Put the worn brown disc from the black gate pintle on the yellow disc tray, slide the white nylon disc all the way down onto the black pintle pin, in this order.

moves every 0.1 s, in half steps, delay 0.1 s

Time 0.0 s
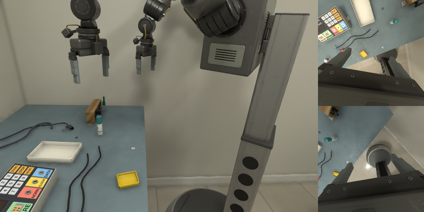C523 R484558495500600500553500585110e524453530 L444547411500600500553500585110e471441367

hold
B499500497
B498500490
B496500478
R503500502 L500498503 B494500466
R502500504 B492500455
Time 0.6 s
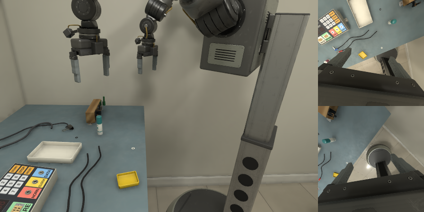C523 R488558500500600500557500582110e530453533 L443547418500600500557500582110e467441373

L504498505 B491500447
B489501438
R503500502 L500500503 B488501431
B487501424
L502498501 B486501419
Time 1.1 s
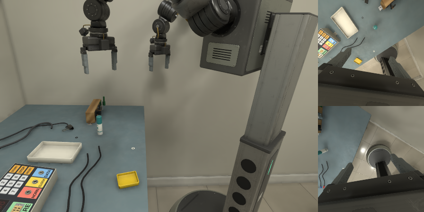C523 R505558518500600500574500567110e553452541 L443547448500600500574500567110e457441399

L503498502 B485501416
B484501415
B485501415
B485501417
B486501419
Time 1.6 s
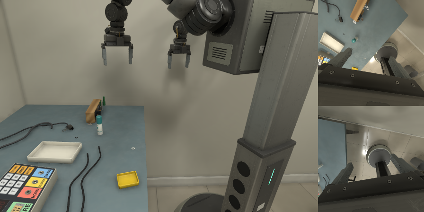C523 R535558535500600500591500542110e587452543 L455547487500600500591500542110e454440436

B486501425
B488501432
B489501439
B491501447
R498500499 L498500499 B492501458
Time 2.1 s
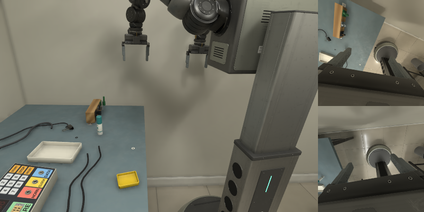C523 R561558542500600500598500520110e613452537 L472547513500600500598500520110e459440464

L497500498 B494500467
B496500479
R497498498 B498500490
L497502498
hold
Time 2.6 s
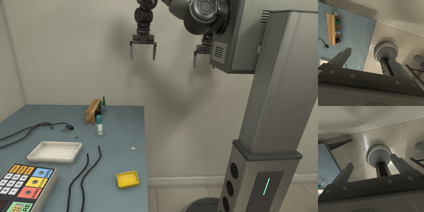C523 R568558542500600500599500513110e620452534 L478547520500600500599500513110e461441472

R499500502
hold
hold
hold
hold
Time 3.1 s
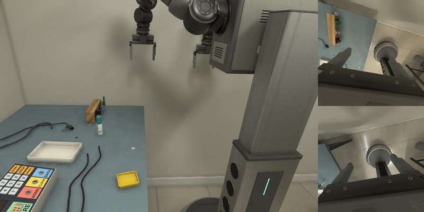C523 R568558542500600500599500513110e620453534 L477547520500600500599500513110e461441472

hold
L486516492500500500491
L471534485502500501476
L454556477503502500500
L442568473504502501468
L434578467504502501500
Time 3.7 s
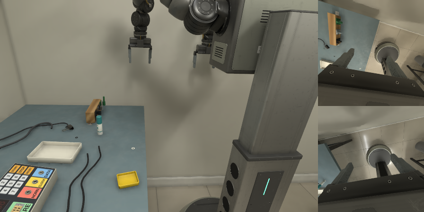C523 R568558542500600500599500513110e620453534 L471555517500600501599500512080e455448468

L434578464504502501481
L437576467506502502500
L437578467506502502482
L436578468
L436576468504500501485
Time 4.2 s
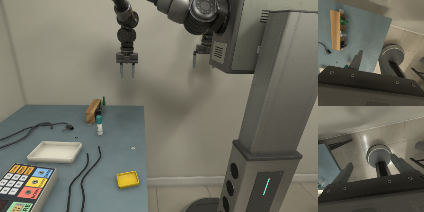C523 R568558542500600500599500513110e620453534 L455574509500600505599500511037e446464460

L439572471504500501500
L447564474506502502495
L459548478
L474530485
L488514493
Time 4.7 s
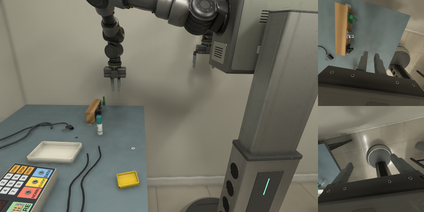C523 R568558542500600500599500513110e620453534 L442589503499600508600500510020e442474454

hold
hold
L502498501
hold
hold
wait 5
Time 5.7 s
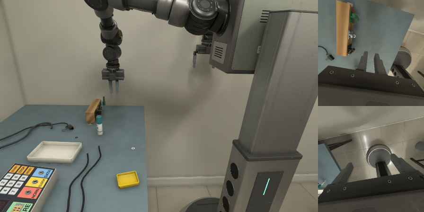C523 R568558542500600500599500513110e620453534 L441591502499600508600500510020e442476454

L481508488
L460516477
L443524466501500498500e494522475
L437526464e496518479
L444524467e497518485
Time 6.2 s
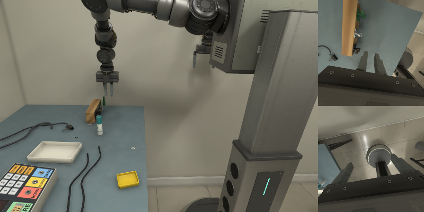C523 R568558542500600500599500513110e620452534 L431595496500600509600499510020e441479450

L456522476
L465518486
L475518490
L485512496
hold
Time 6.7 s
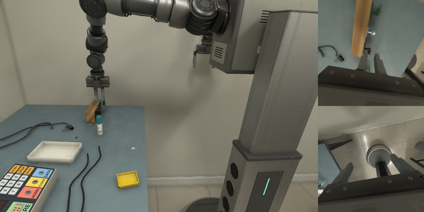C523 R568558542500600500599500513110e620453534 L423600492500600509600499510020e441483449

hold
hold
L501498498
hold
hold
hold
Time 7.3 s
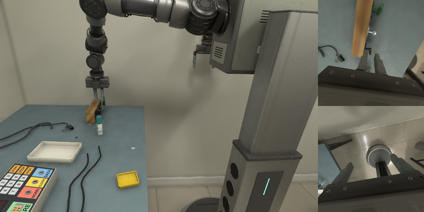C523 R568558542500600500599500513110e620453534 L422600492500600509600500510020e441483449

hold
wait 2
L500516500509500502500
L500534500518500503500
L500546497523500503500
L498544499524500501500
